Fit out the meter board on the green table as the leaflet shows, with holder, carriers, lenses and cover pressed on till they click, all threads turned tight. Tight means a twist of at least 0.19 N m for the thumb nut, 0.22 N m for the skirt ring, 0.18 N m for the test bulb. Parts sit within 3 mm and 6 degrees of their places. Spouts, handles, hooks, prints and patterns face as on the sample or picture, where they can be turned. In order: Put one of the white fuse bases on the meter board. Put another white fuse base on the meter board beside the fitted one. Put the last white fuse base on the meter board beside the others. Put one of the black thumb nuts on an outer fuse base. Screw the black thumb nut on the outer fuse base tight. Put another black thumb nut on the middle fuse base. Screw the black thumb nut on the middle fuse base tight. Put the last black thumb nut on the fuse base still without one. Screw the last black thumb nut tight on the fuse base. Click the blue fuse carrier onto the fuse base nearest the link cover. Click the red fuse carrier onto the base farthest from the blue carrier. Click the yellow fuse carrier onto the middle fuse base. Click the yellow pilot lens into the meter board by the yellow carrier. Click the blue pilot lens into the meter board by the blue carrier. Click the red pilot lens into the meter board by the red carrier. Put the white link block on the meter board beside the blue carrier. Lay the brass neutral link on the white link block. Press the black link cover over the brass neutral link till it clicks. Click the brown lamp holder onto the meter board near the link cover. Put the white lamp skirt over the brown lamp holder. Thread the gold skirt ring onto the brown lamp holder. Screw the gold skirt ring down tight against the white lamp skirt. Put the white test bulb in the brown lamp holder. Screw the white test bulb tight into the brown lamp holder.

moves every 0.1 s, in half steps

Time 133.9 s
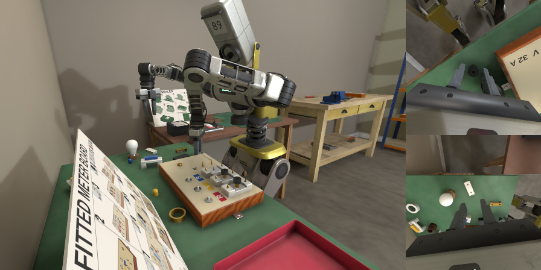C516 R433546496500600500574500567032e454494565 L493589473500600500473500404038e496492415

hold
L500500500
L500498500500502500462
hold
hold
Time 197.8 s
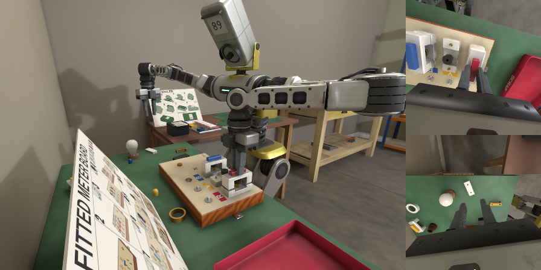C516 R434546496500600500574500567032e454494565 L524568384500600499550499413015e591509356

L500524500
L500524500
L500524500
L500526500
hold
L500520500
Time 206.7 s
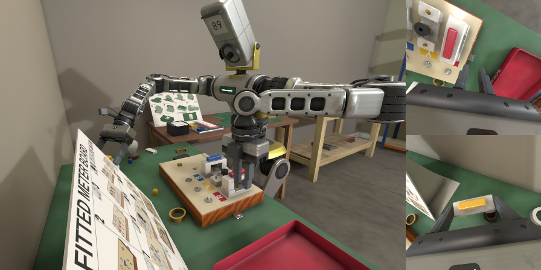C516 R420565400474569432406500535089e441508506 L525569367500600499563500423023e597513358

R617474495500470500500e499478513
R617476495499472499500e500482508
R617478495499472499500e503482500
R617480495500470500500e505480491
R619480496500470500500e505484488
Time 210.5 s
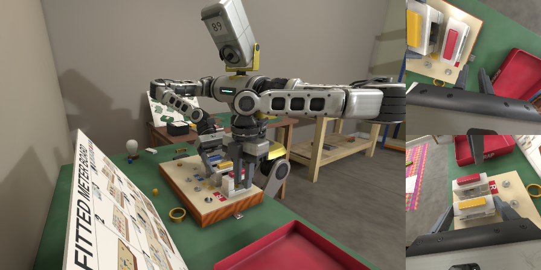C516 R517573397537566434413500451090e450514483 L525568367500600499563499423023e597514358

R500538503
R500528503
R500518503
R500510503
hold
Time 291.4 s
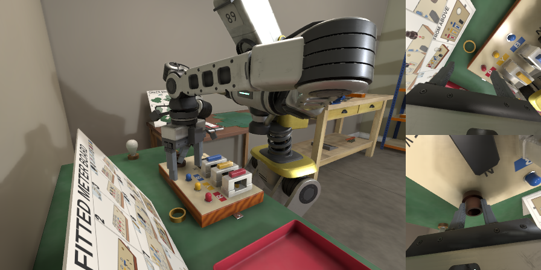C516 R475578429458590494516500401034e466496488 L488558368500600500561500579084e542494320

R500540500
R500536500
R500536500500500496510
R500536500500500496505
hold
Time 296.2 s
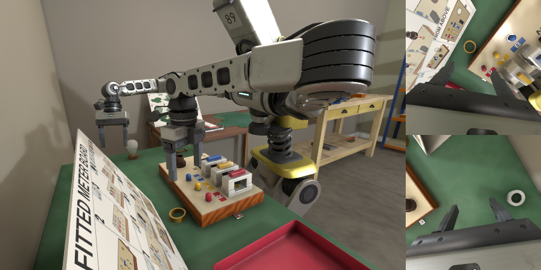C516 R412563429504594465401500489072e463509497 L488558367500600500561500579084e542495320

R444508499484534500500
R442510498483534502500
R443510496483534502500
R444512499483534502500
R444512499484534505500
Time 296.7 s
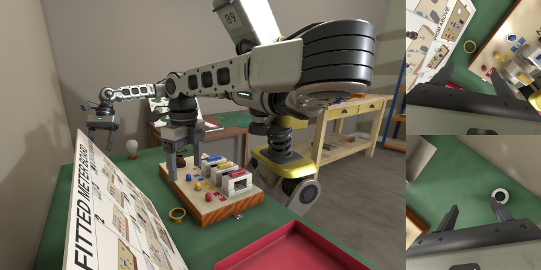C516 R397566429490587452402500520072e463514495 L488558367500600500561500579084e542495320

R443516500484536505500
R443516500484536505500
R445520500484534507500
R448522499486534508500
R452530501486534508500
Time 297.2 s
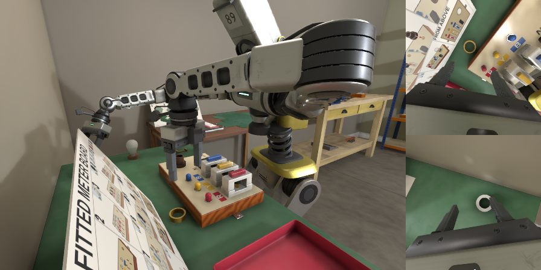C516 R383571429469579447414500550072e463519493 L488558367500600500561500579084e542495320

R455534503485534510500
R464542503487536511500e502518508
R474544502488534509500e500514504
R486542501492522507500
R495534502495510504500
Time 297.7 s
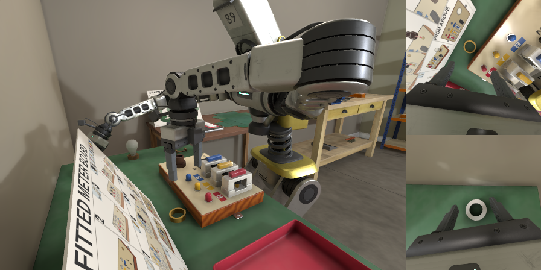C516 R376582430450570450429500571072e464525493 L488559367500600500561500579084e542495320

R500520500499504502500
R500510500
hold
hold
hold
R500508500499500502500
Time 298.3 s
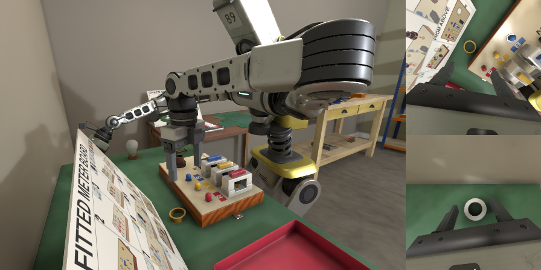C516 R376584430449570450430500572072e464526493 L488558367500600500561500579084e542495320

R500516500
R500528500
R500530500
R500528500
R500518500
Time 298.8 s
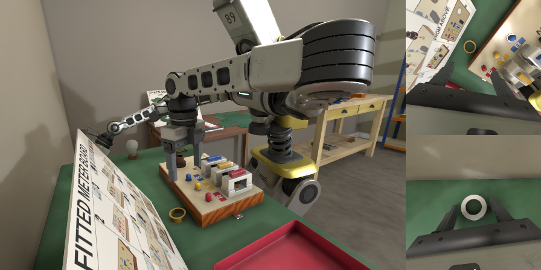C516 R376590430448569450430500572072e465531490 L488558367500600500561500579084e542495320

R500510500
hold
hold
R501500498498500499460
R501500498498500499460
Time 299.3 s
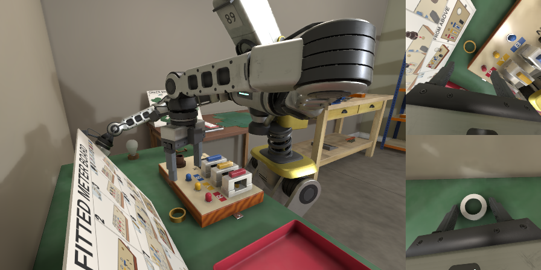C516 R376591430448569450430500572057e465532490 L488558367500600500561500579084e542495320

R500500500500500500460
R500500500500500500490
R500500500500500500490
R500500500500500500490
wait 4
R502480501
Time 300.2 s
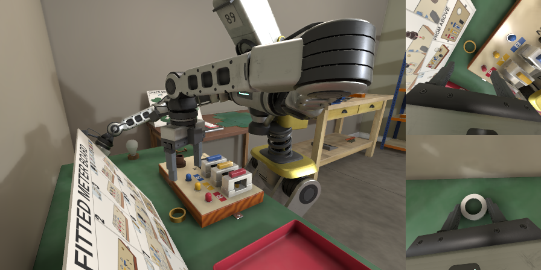C516 R376591430448569450430500572056e465532490 L488559367500600500561500579084e542495320

R507460499500496500500
R528444499500492500500
R556442499500486500500
R578446500500484500500
R594454499500482500500
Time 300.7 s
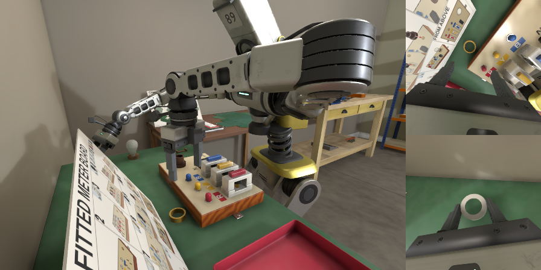C516 R388577429453569445424500564056e464519505 L488558367500600500561500579084e542495320

R604462498500482500500
R607466500500482500500e516440557
R608470498501482498500
R608472498501480498500
R610474499500480500500
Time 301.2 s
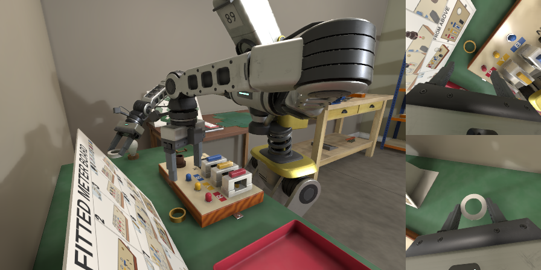C516 R417568429463569438414500551056e469504520 L488559367500600500561500579084e542494320

R608476498498482499500
R608478498500482500500e523478538
R608478498500482500500e522482535
R610480499500482500500e521490532
R610482499500480500500
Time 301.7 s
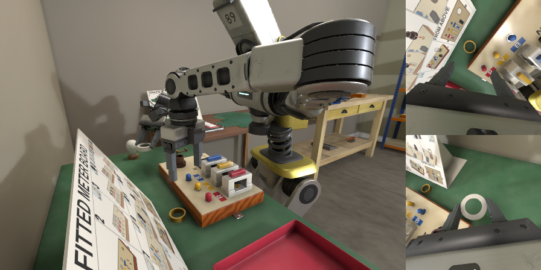C516 R445563429473569432407500537056e475500531 L488559367500600500561500579084e542495320

R611486497501480498500
R609488496501482498500
R606502499500482500500e507508513
R600518501500482500500e501518507
R573534499500486500500e494530503
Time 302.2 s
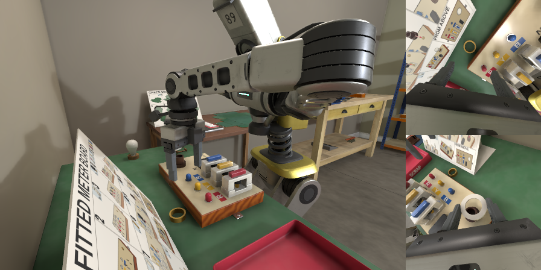C516 R473563428485569429402500521056e477502536 L488558367500600500561500579084e542495320

R535542499500492500500e490530497
R510534499
R500518500
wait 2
R500500500
hold
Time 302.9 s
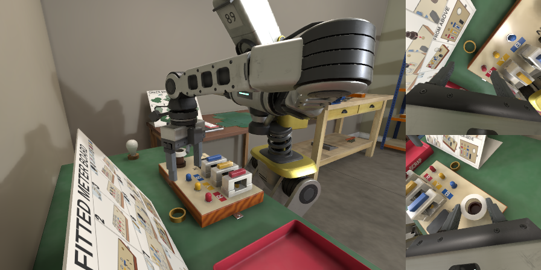C516 R476569428486569429402500519056e476507535 L488559367500600500561500579084e542494320

hold
R500506500
R498512499
R498514499501500498500
R500514500
R500516500
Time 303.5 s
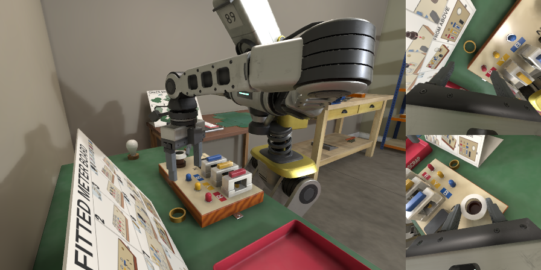C516 R475572428487569429402500519056e475509534 L488558367500600500561500579084e542494320

R500520500
R500526500
R500530500
R500528500
R500524500
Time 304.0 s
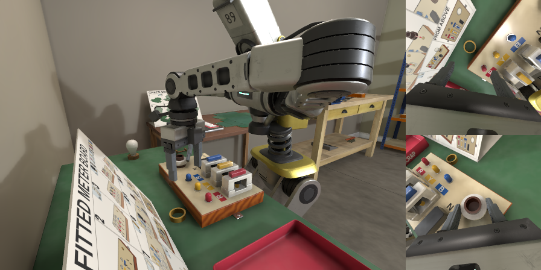C516 R475578428487569429402500519056e475515534 L488558367500600500561500579084e542494320

R500516500
R500510500
hold
R499504502500500500500
hold
hold
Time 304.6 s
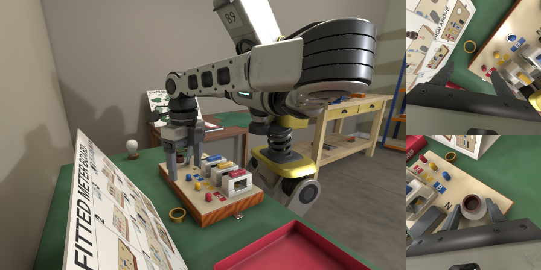C516 R475581428487569429402500519056e475517534 L488558367500600500561500579084e542494320

R499504502500500500510
R499502502
hold
hold
hold
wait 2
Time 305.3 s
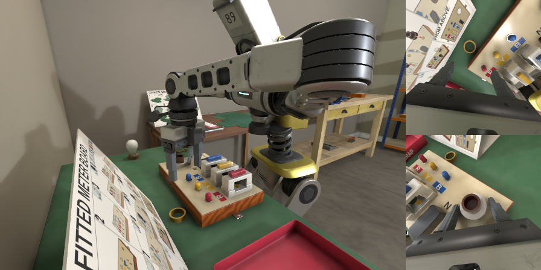C516 R475581428487569429402500519066e475517534 L488558367500600500561500579084e542494320

R500480500 L500492500500492500477
R500460500e502464501 L500484500500484500500
R500440500e504442502 L498474499500474500500
R495428504e512438507 L496466500500468500500
R477426521 L487466499500464500500
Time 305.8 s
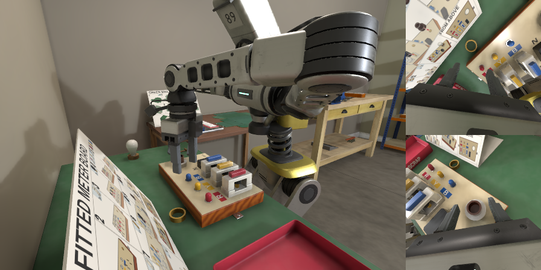C516 R475569429487569429402500519066e476507535 L487554367500600500547500588061e542492321

R453434540e545452547 L479472500500462500500
R432462556e550490558 L477496501500462500500
R423492565e546526557 L477518501500462500500
R420512570 L482532499500462500500
R420518570 L488536500500462500500
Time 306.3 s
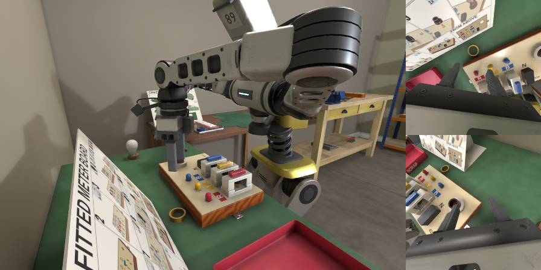C516 R458561443487569429402501519066e488505549 L482554367500600500513500599061e539491323

R424522568 L493540501500462500500
R428522563 L494540499499464502500e488504505
R444518547 L496540500500464500500
R466512529 L497538501500462500500
R483506514 L498538499500462500500
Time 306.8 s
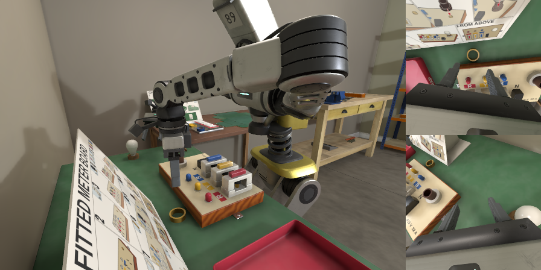C516 R442566457487569429402501519066e491511552 L480564367500600500479500598061e536493324

L500538500500462500500
L500540500500462500500
L500540500500462500500
L498538499499464502500
L500538500500464500500
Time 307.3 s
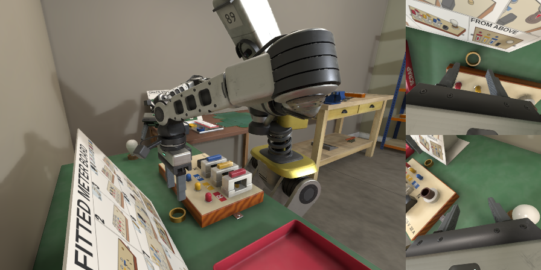C516 R441566458487569429402500519066e491511552 L480575367500600500446500584061e533497324

L499538502500464500500
L500538500500464500500e488508505
L500536500500476500500
L500530500500488500500
L500520500
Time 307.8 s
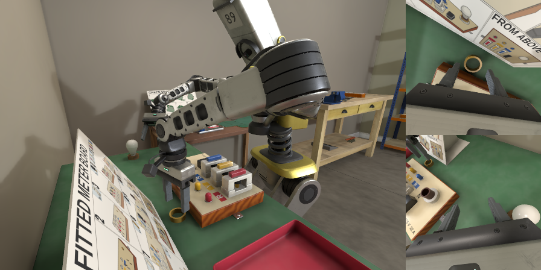C516 R441566458487569429402500519066e491511552 L480584367500600500427500569061e530500324

L498508499499498502500
L500502500
L500500500500500500500
hold
hold
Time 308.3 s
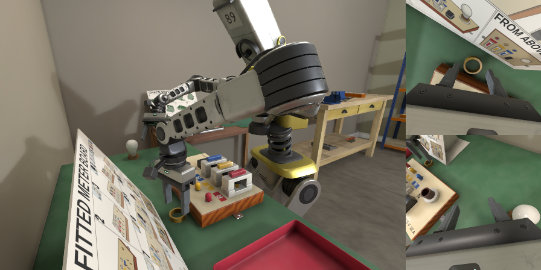C516 R441566458487569429402500519066e491511552 L480585367500600500427500568061e530500325

hold
L502508501
L503518499
L503528499
L500530500
L500526500e496524498
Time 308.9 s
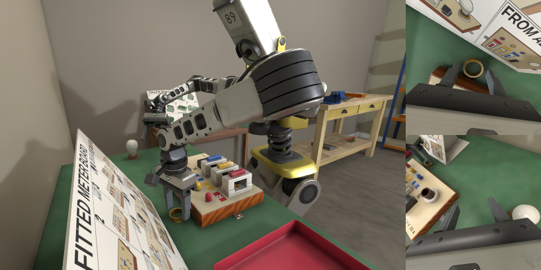C516 R441566458487569429402500519066e491511552 L480590367500600500427500568061e529503325

L500518500e500526496
L501510498
hold
hold
L499500502500500500460
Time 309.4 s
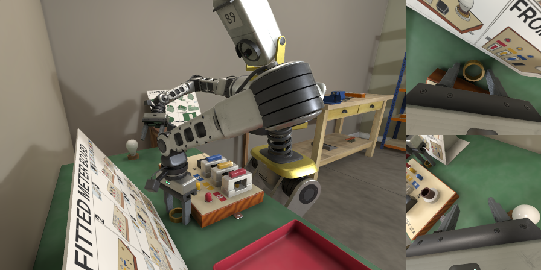C516 R441566458487569429402500519066e491511552 L481593367500600500427500568061e529506324

L499500502500500500460
L500500500500500500460
L500500500500500500490
L500500500500500500490
L500500500500500500490
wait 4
L500480500
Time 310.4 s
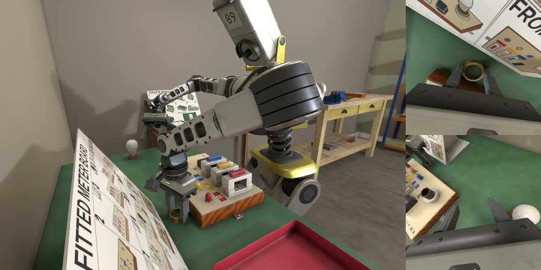C516 R441566458487569429402500519066e491511552 L481593367500600500427500568046e529506324

L500456500500496500500
L501426503500488500500
L499406506500482500500
L498394512500480500500
L498396520499480497500e506452510
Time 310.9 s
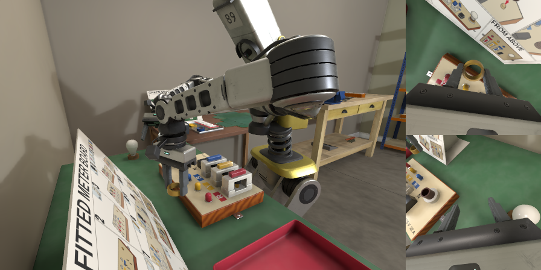C516 R441566458487569429402500519066e491511552 L480570369499600500418499558046e533498323

L498400533499478497500e497448519
L496406548500478500500e488450525
L495418563500480500500e476454535
L493434578500480500500e464456544
L493452592500478500500e454460555
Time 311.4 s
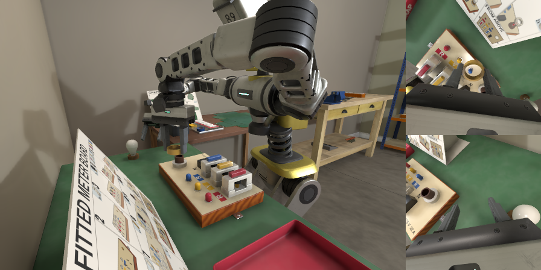C516 R441566458487569429402500519066e491511552 L479548385500600500409500541046e529485331

L492468601500478500500e449464563
L492484605500478500500e447470571
L491496607500478500500
L491508607502480501500
L491522603502480501500
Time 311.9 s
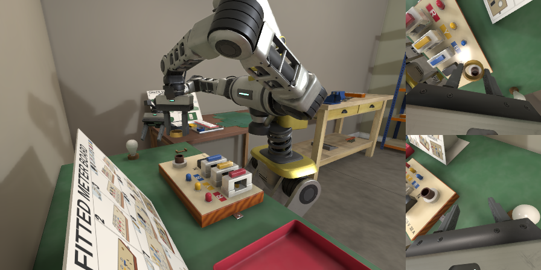C516 R441566458487569429402500519066e491511552 L477547413500600499402500522046e515478351

L492542594502478501500
L493560583500478500500
L495580559500480500500
L497588535502482501500
L498576515502486501500
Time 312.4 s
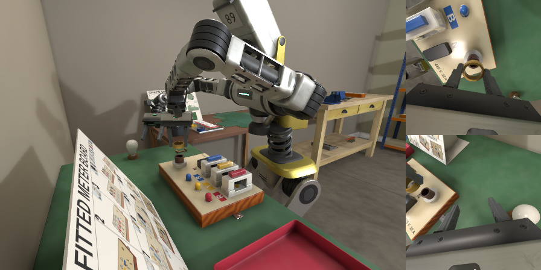C516 R441566458487569429402500519066e491511552 L476565430500600500400500504046e503483368

L500556504502492501500
L500530500
L501512498
hold
hold
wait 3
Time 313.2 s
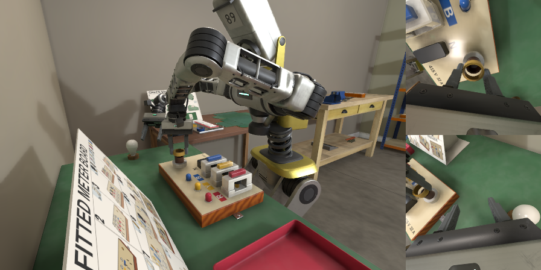C516 R441566458487569429402500519066e491511552 L476571430500600500400500501046e502487369

L498506499498500499500
L499510497
L499512497
L501512498
L500514500
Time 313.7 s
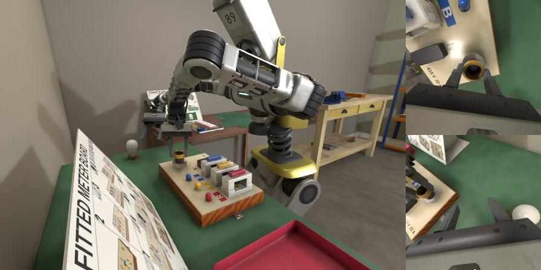C516 R441566458487569429402500519066e491511552 L476574429500600499400500501046e501488369

L500516500
L500516500
L500516500
L500512500
L500510500
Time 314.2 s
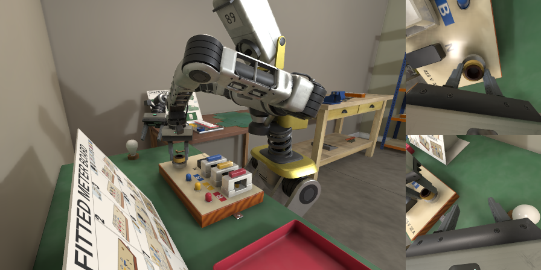C516 R441566458487569429402500519066e491511552 L476577429500600500400500501046e500490370

hold
hold
hold
L500506500500544500500
L500506500500590500500
L500506500500612500500
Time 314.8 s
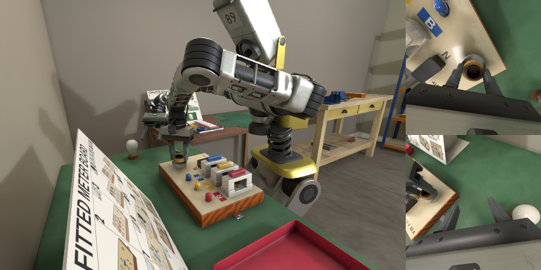C516 R441566458487569429402500519066e491511552 L476577429500600500409500541046e500492369

L500506500500614500500
L500506500500614500500
L500506500500614500500e497516494
L500506500500616500500
L500506500498616499500
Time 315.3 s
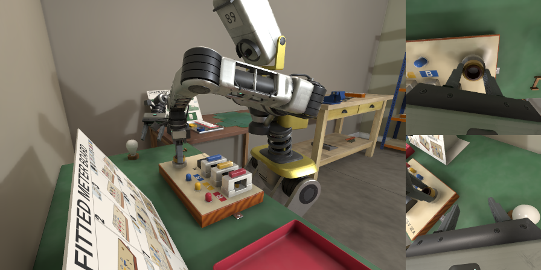C516 R441566458487569429402500519066e491511552 L476577429499600500489500599046e499496366

L500506500498614499500
L500506500500614500500
L500506500499614497500
L500506500498614499500
L500506500500614500500e498510499
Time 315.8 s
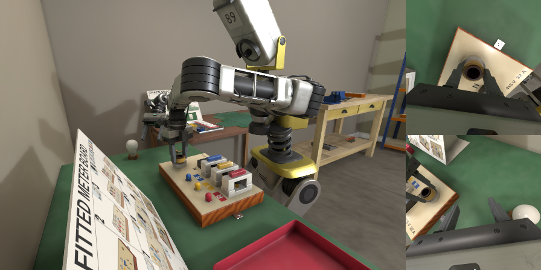C516 R441566458487569429402500519066e491511552 L476577429499600500579500561046e498501364

L500506500500614500500
L500506500500614500500
L500506500500616500500
L500506500500616500500
L500506500500614500500
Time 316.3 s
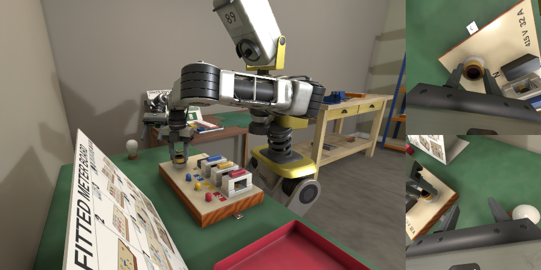C516 R441566458487569429402500519066e491511552 L476577429500600500593500464046e498503363

L500506500500614500500
L500506500500614500500
L500506500500614500500
L500506500500614500500e499504502
L500506500500614500500
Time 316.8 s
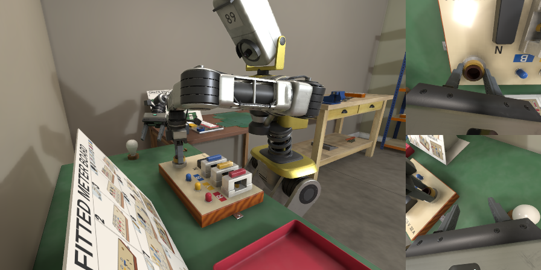C516 R441566458487569429402500519066e491511552 L476577429500600500517500402046e498506363

L500504500500614500500
L500504500500614500500
L500504500500614500500
L500504500500616500500
L500504500500608500500
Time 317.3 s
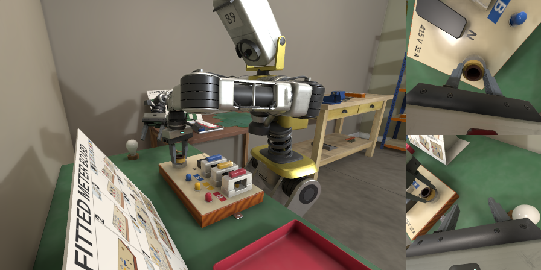C516 R441566458487569429402500519066e491511552 L476578429500600500425500434046e498508362

L500504500500568500500
L500504500500526500500
L500504500500506500500
hold
L500504500500502500510
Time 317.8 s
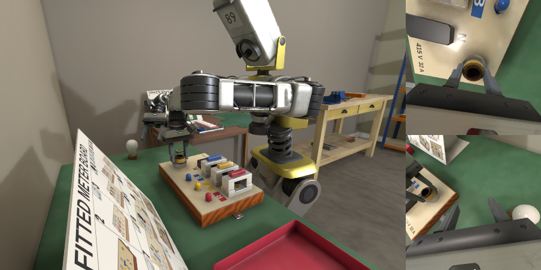C516 R441566458487569429402500519066e491511552 L476578429500600500413500451046e498509362

L500504500500500500508
hold
L500500500500500500500
L500500500500494500500
L500500500500454500500
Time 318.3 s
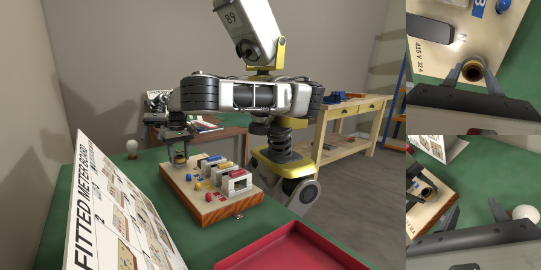C516 R441566458487569429402500519066e491511552 L476578429500600500416500446054e498509362

L500500500500412500500e499490506
L500500500500392500500
L500500500500388500500
L500500500500388500500
L500500500500388500500
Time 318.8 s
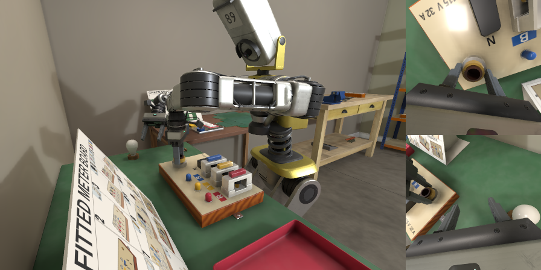C516 R441566458487569429402500519066e491511552 L476578429501600500498500400054e498507363

L500500500500388500500
L500500500499386502500e501486503
L500500500499386502500
L500500500500388500500
L498500499500388500500
